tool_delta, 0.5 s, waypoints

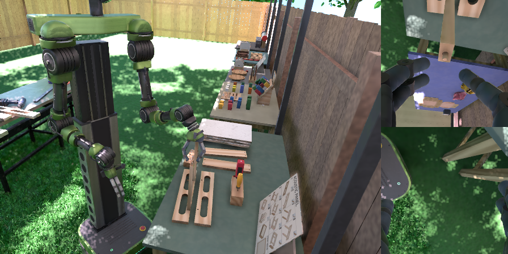R -343 957 1068, 31 94 -16, 48 -29 -83, 126, tips 0 -75 146, 12 74 147, -12 74 147. L 53 728 1064, -7 88 -48, 99 1 -11, 36, tips 0 27 145, 12 -26 146, -12 -26 146. Base. Camera 1867, 3 46 89, 100 -6 0

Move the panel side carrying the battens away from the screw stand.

R500500500 L523500540499498501501t500500500i500500500m500500500 B500500500
